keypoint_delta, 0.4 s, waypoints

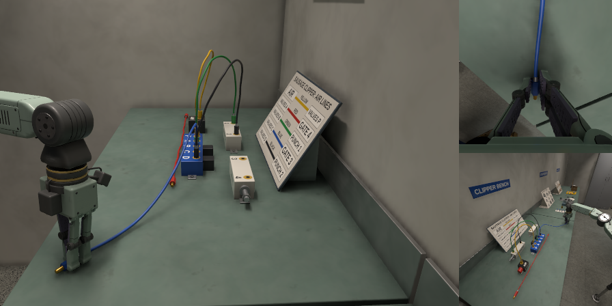R -273 430 553, -4 100 -7, 86 0 -51, 14. Base. Camera 452, 1 38 93, 100 -2 0

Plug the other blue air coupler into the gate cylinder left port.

R500451500512501494488501508 B500500500
